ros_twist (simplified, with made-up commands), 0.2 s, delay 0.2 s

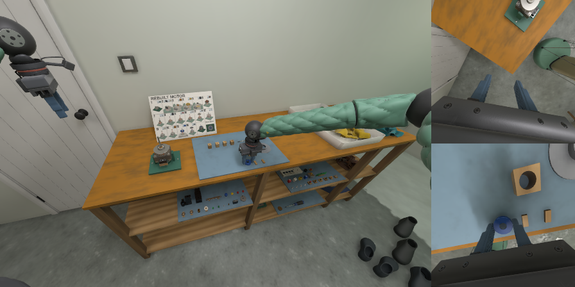R 721 -129 883, 0 0 -100, 32 -95 0, 38. L 572 581 1233, 0 0 -100, -77 -64 0, 50. Camera 148 10 1462, 78 6 -63, 7 -100 0

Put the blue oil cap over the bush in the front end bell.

right_twist: {linear: {x: -0.008, y: 0.234, z: 0.136}, angular: {x: -0.04, y: 0.02, z: -0.01}}
right_gripper: {position: 0.028}
left_twist: {linear: {x: 0.002, y: 0.005, z: -0.004}, angular: {x: 0.00, y: 0.00, z: 0.00}}
left_gripper: {position: 0.050}
